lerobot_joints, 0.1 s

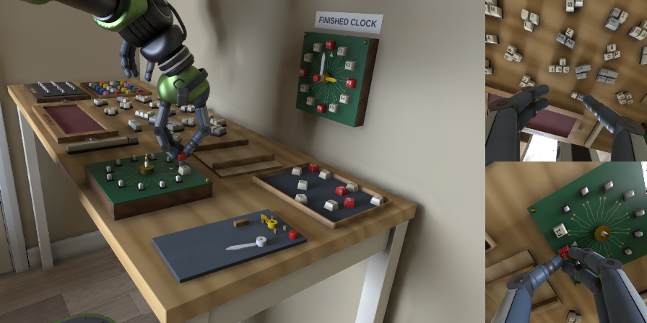R joints -32 -27 103 -36 -58 -110, 294 -145 884, -4 2 -100, -92 39 4, 1, tips 0 -12 145, 12 12 147, -12 0 143. L joints 22 -13 104 40 -95 86, 377 261 955, 0 -1 -100, 26 -97 1, 50, tips 0 34 145, 12 -34 146, -12 -33 147. Torso joints 838. Base. Camera -10 -746 1129, 56 74 -37, 81 -58 6
{"right_j1.pos": -32.3, "right_j2.pos": -27.1, "right_j3.pos": 103.2, "right_j4.pos": -36.0, "right_j5.pos": -58.1, "right_j6.pos": -110.3, "right_grip.pos": 1, "right_thumb_x.pos": 0.0, "right_thumb_y.pos": -11.9, "right_thumb_z.pos": 145.0, "right_index_x.pos": 11.5, "right_index_y.pos": 11.9, "right_index_z.pos": 146.7, "right_middle_x.pos": -11.5, "right_middle_y.pos": -0.2, "right_middle_z.pos": 142.9, "left_j1.pos": 21.7, "left_j2.pos": -12.6, "left_j3.pos": 104.3, "left_j4.pos": 40.3, "left_j5.pos": -95.4, "left_j6.pos": 86.0, "left_grip.pos": 40, "left_thumb_x.pos": 0.0, "left_thumb_y.pos": 34.0, "left_thumb_z.pos": 145.3, "left_index_x.pos": 11.5, "left_index_y.pos": -33.7, "left_index_z.pos": 146.2, "left_middle_x.pos": -11.5, "left_middle_y.pos": -33.4, "left_middle_z.pos": 146.6, "t1.pos": 837.5, "forward.pos": 0.0, "left.pos": 0.0, "turn_left.pos": 0.0}

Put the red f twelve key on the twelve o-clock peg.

{"right_j1.pos": -32.3, "right_j2.pos": -26.8, "right_j3.pos": 102.0, "right_j4.pos": -36.3, "right_j5.pos": -57.2, "right_j6.pos": -109.6, "right_grip.pos": 0, "right_thumb_x.pos": 0.0, "right_thumb_y.pos": -2.4, "right_thumb_z.pos": 141.0, "right_index_x.pos": 11.5, "right_index_y.pos": -3.0, "right_index_z.pos": 139.9, "right_middle_x.pos": -11.5, "right_middle_y.pos": -0.6, "right_middle_z.pos": 142.8, "left_j1.pos": 21.7, "left_j2.pos": -12.6, "left_j3.pos": 104.3, "left_j4.pos": 40.3, "left_j5.pos": -95.4, "left_j6.pos": 86.0, "left_grip.pos": 40, "left_thumb_x.pos": 0.0, "left_thumb_y.pos": 34.0, "left_thumb_z.pos": 145.3, "left_index_x.pos": 11.5, "left_index_y.pos": -33.7, "left_index_z.pos": 146.2, "left_middle_x.pos": -11.5, "left_middle_y.pos": -33.6, "left_middle_z.pos": 146.6, "t1.pos": 837.5, "forward.pos": 0.1, "left.pos": 0.0, "turn_left.pos": 0.0}
